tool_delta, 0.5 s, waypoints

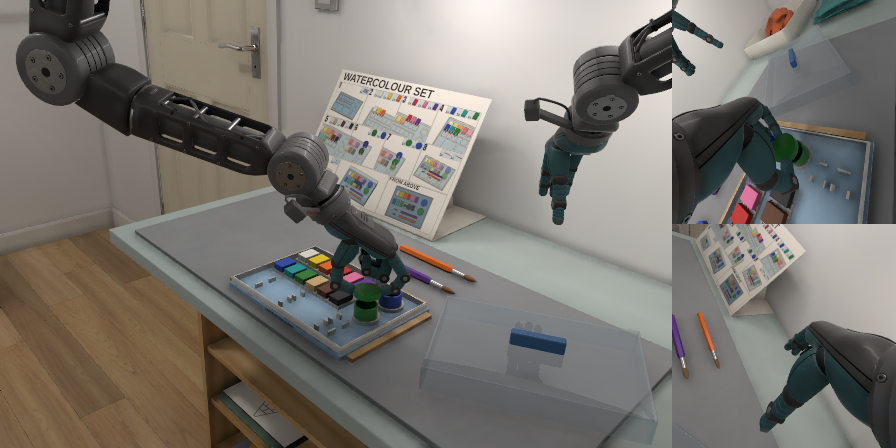R 338 328 840, 0 100 -1, 19 1 98, 96, tips 15 -12 123, 21 106 124, 4 106 125, -13 107 122. L 58 455 766, -1 100 0, -100 -1 4, 21, tips 17 -22 107, 18 -72 107, 6 -44 63, -10 -42 56. Base. Camera 507, 1 41 91, 100 -3 0

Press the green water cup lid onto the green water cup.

R500501500 L505501510500500500486t501485495i501514494m500500500r500500501 B500500500
